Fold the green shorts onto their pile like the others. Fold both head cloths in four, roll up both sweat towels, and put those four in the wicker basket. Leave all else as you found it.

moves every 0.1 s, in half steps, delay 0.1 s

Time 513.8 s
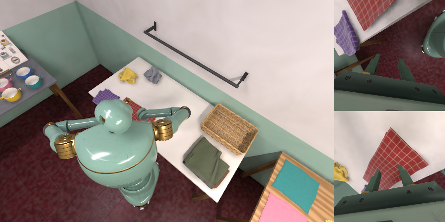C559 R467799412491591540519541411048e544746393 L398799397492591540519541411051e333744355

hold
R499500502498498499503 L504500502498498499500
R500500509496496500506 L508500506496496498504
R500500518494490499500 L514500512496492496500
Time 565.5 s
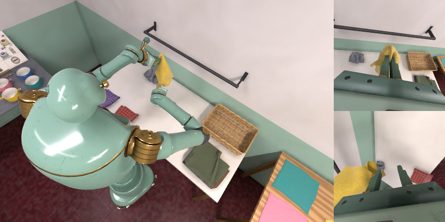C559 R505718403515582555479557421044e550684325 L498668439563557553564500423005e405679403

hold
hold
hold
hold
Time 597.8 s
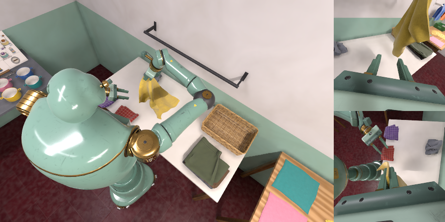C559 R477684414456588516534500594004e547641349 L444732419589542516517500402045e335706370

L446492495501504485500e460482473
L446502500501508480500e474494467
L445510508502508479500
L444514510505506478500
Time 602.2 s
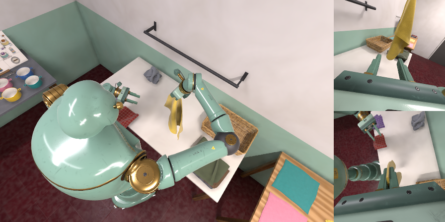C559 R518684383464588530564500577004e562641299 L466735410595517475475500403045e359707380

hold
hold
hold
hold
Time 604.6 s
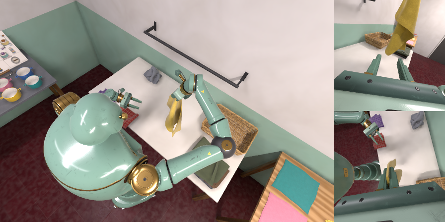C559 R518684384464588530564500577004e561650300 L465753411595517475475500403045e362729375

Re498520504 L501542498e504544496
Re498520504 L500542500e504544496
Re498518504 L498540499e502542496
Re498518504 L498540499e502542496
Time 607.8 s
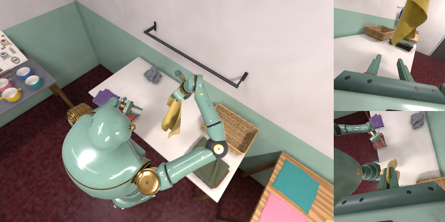C559 R518684383464588530564500577004e560661303 L465778411595517475475500403045e363754373

hold
hold
hold
hold
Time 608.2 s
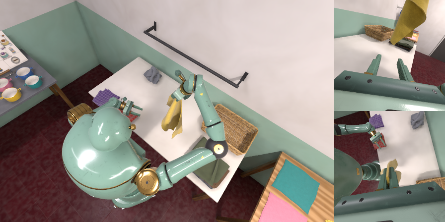C559 R518684383464588530564500577004e560661303 L465778411595517475475500403045e363754373

hold
hold
hold
hold
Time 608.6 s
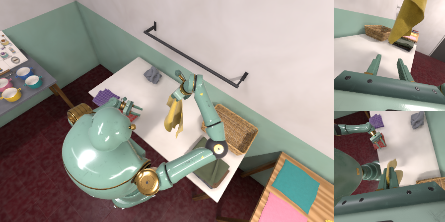C559 R518684383464588530564500577004e560661303 L465778411595517475475500403045e363754373

hold
hold
hold
hold
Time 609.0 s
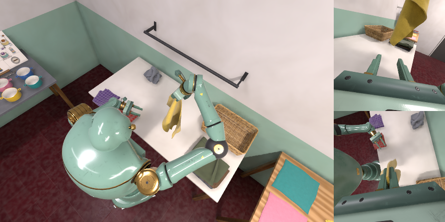C559 R518684383464588530564500577004e560661303 L465778411595517475475500403045e363754373

hold
hold
hold
hold
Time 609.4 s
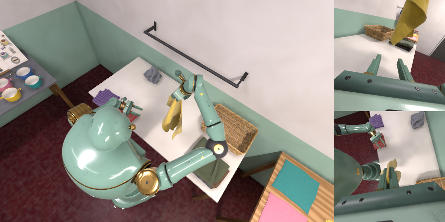C559 R518684383464588530564500577004e560661303 L465778411595517475475500403045e363754373

hold
hold
hold
hold
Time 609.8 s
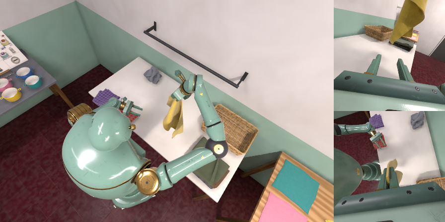C559 R518684383464588530564500577004e560661303 L465778411595517475475500403045e363754373

hold
hold
hold
hold
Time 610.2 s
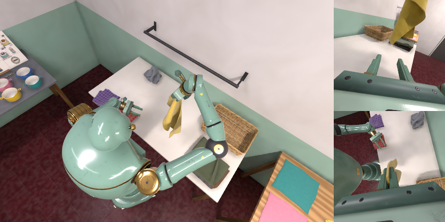C559 R518684383464588530564500577004e560661303 L465778411595517475475500403045e363754373

hold
hold
hold
hold
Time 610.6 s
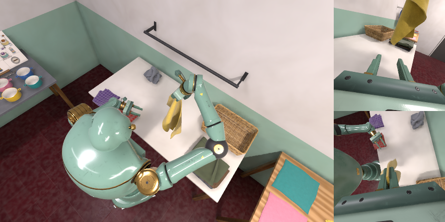C559 R518684383464588530564500577004e560661303 L465778411595517475475500403045e363754373

hold
hold
hold
hold
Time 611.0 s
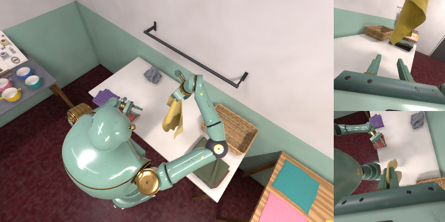C559 R518684383464588530564500577004e560661303 L465778411595517475475500403045e363754373

hold
hold
hold
hold
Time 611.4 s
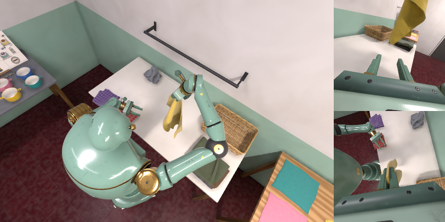C559 R518684383464588530564500577004e560661303 L465778411595517475475500403045e363754373

hold
hold
hold
hold
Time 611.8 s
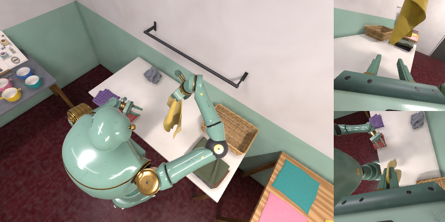C559 R518684383464588530564500577004e560661303 L465778411595517475475500403045e363754373

hold
hold
hold
hold
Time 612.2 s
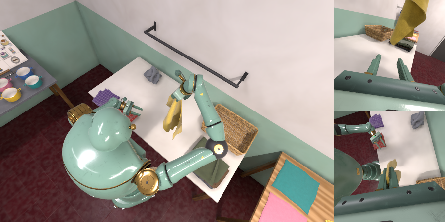C559 R518684383464588530564500577004e560661303 L465778411595517475475500403045e363754373

hold
hold
hold
hold
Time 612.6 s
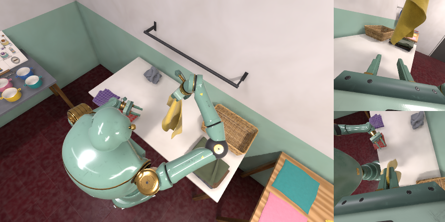C559 R518684383464588530564500577004e560661303 L465778411595517475475500403045e363754373

hold
hold
hold
hold
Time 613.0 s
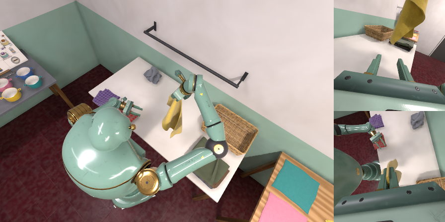C559 R518684383464588530564500577004e560661303 L465778411595517475475500403045e363754373

hold
hold
hold
hold
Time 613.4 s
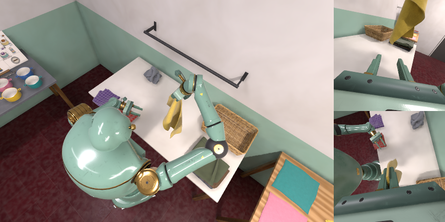C559 R518684383464588530564500577004e560661303 L465778411595517475475500403045e363754373

hold
hold
hold
hold
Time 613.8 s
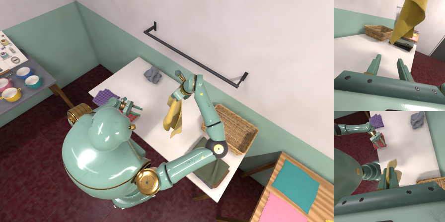C559 R518684383464588530564500577004e560661303 L465778411595517475475500403045e363754373

hold
hold
hold
hold
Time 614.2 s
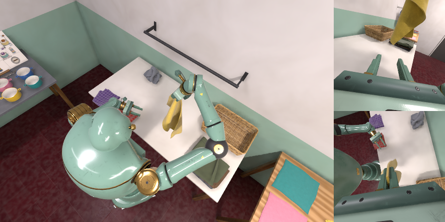C559 R518684383464588530564500577004e560661303 L465778411595517475475500403045e363754373

hold
hold
hold
hold
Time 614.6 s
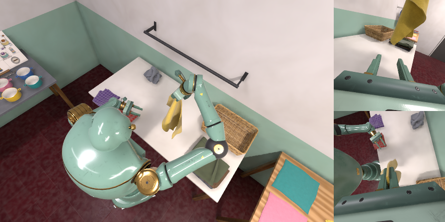C559 R518684383464588530564500577004e560661303 L465778411595517475475500403045e363754373

hold
hold
hold
hold
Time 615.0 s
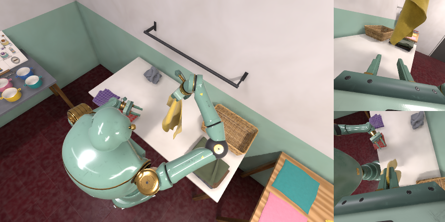C559 R518684383464588530564500577004e560661303 L465778411595517475475500403045e363754373

hold
hold
hold
hold
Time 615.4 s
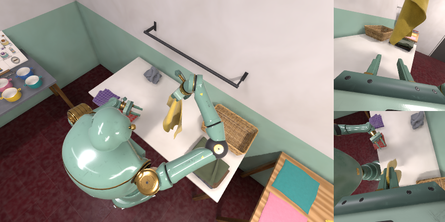C559 R518684383464588530564500577004e560661303 L465778411595517475475500403045e363755373

hold
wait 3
R496498498
R493496496
R485492495
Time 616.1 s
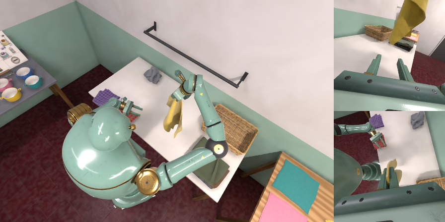C559 R518684383464588530564500577004e560661303 L465778411595517475475500403045e363755373

R479490492
R476490490
R472490488
R471488490
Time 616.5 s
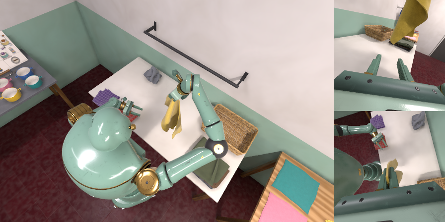C559 R513682382464588530564500577004e559660303 L465778411595517475475500403045e363755373

R471486490
R471488487
R471488487
R472488488
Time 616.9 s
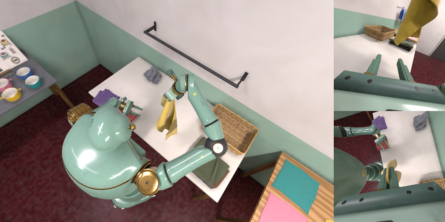C559 R507680379464588530564500577004e558658304 L465778411595517475475500403045e363755373

R472488488
R474490489
R479490492
R485492495
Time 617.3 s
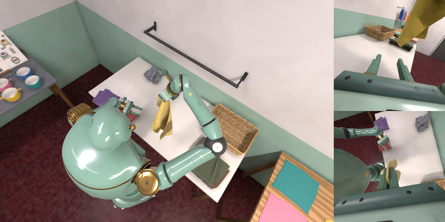C559 R501677377464588530564500577004e557656305 L465778411595517475475500403045e363755373

R490496497
R496498498
hold
hold
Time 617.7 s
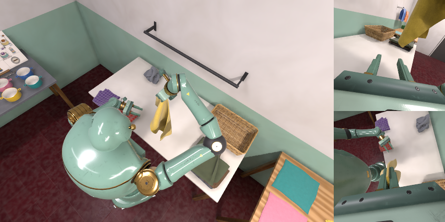C559 R499676377464588530564500577004e557656305 L465778411595517475475500403045e363755373

hold
R498498499
L501500498502500501500
L503504499504500502500
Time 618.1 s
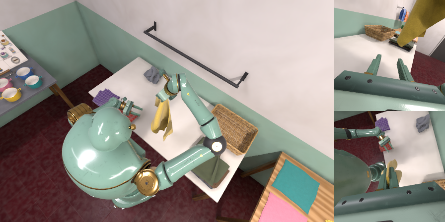C559 R499676377464588530564500577004e556656305 L465778411595517475475500403045e363755373

L505506503507502504500
L508510506512502508500
L512514508515500510500
L514514512518500509500
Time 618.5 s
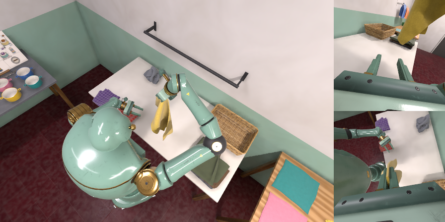C559 R499676377464588530564500577004e556656305 L467780412594523476474505404045e365755374

L515516514523502512500e515504510
L515520519526502515500e516504513
L517520524529500517500
L520516532534500517500
